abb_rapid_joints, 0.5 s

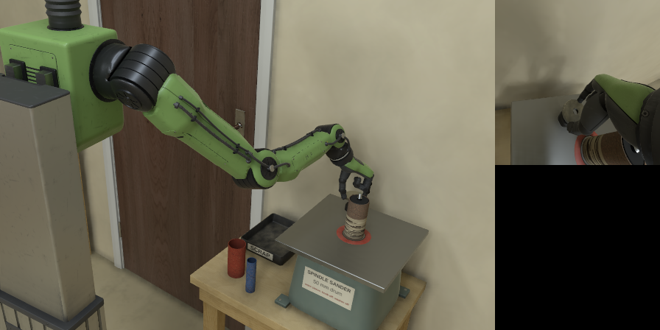R joints 32 28 59 -66 41, 606 -481 300, 0 0 -100, 63 -78 0, 29, tips 15 18 124, 15 80 125, 6 44 63, -10 43 55. Torso joints 893. Base. Camera -687 -791 1057, 79 40 -46, 47 -88 4
MoveAbsJ [32.4,28.1,59.4,-65.6,41.1], vmax, fine, tool0;
g_MoveTo 29.1;
Set_thumb [15.0,17.9,124.4];
Set_index [14.9,79.6,125.4];
Set_middle [6.5,44.3,62.9];
Set_ring [-10.1,43.2,55.5];
Set_torso [893.3];
Set_base [0.0,0.0,0.0];

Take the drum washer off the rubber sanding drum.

MoveAbsJ [31.7,27.3,55.9,-60.7,40.4], vmax, fine, tool0;
g_MoveTo 13.8;
Set_thumb [16.0,30.6,122.2];
Set_index [16.1,66.8,123.3];
Set_ring [-10.1,43.2,55.4];
